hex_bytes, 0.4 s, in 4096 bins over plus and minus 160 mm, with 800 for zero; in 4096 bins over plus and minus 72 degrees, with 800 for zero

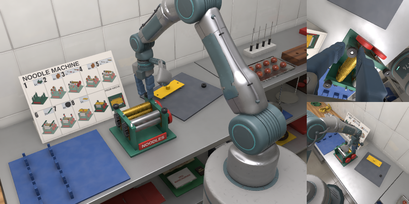R -58 785 1176, 6 100 -6, 76 -8 -64, 34. Base. Camera 928, -3 57 82, 100 5 0

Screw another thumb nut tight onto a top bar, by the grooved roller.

80F7E87FA7FC81A75AFF0800800800
